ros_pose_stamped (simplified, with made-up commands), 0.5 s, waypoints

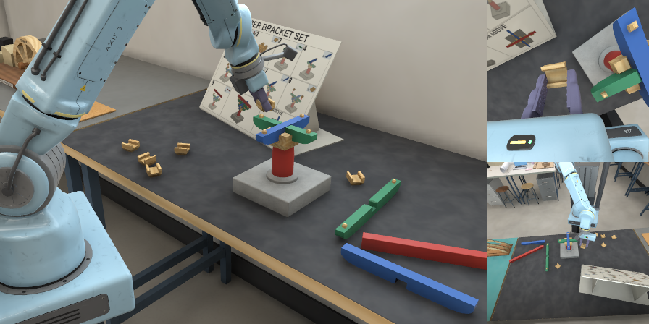R 571 109 981, 43 -4 -90, -11 -99 -1, 30. Base. Camera 14 -752 1352, 45 77 -45, 86 -50 0
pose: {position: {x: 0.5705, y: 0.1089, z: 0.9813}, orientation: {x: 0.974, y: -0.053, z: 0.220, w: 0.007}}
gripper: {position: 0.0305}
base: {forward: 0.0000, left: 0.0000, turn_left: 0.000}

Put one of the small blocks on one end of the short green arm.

pose: {position: {x: 0.5434, y: 0.0617, z: 1.0151}, orientation: {x: 0.969, y: 0.111, z: 0.218, w: -0.026}}
gripper: {position: 0.0245}
base: {forward: 0.0001, left: -0.0004, turn_left: 0.000}
